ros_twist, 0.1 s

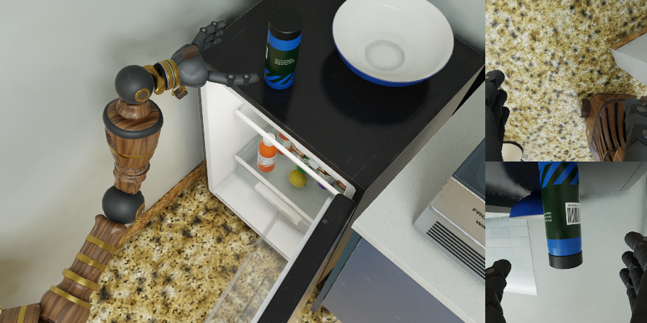R 540 -747 799, 34 -92 -22, 94 35 0, 126, tips 0 -73 144, 23 71 146, 0 71 147, -23 70 147. L 434 371 451, 0 0 -100, 0 -100 0, 126, tips 0 76 145, 23 -74 147, 0 -74 147, -23 -74 147. Camera -207 -602 1751, 45 -11 -88, -19 -98 2

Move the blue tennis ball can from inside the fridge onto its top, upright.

finished: true
